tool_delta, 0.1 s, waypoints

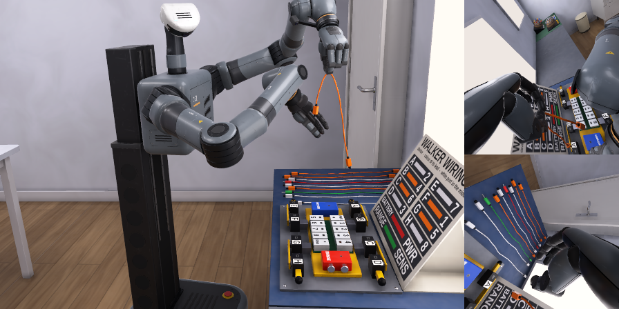R 252 359 1332, 59 75 -30, 26 18 95, 30, tips 16 23 123, 26 70 124, 6 70 124, -15 70 121. L 271 165 1248, 1 100 -1, -19 1 98, 0, tips 17 -39 108, 24 -50 109, 6 -45 64, -14 -42 56. Base. Camera 623, -1 30 95, 100 5 0

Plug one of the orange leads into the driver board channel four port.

R499500500500500501501t500499500i500500500m500500500r500500500 L495526485499501504500t502489493i499510492m500500500r500501501 B500500500
